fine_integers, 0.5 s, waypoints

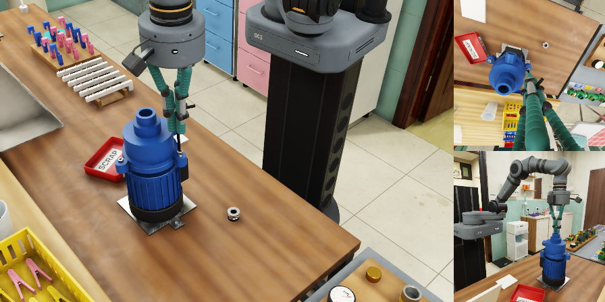R 594 136 229, 1 0 -100, -76 65 -1, 4. Base. Camera 1048 639 732, -58 -50 -64, -66 75 1
59448,13562,22926,-13180,28409,-53,359,0,0,0

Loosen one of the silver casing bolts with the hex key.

59470,13469,22373,-2369,31224,15,0,1,-9,0
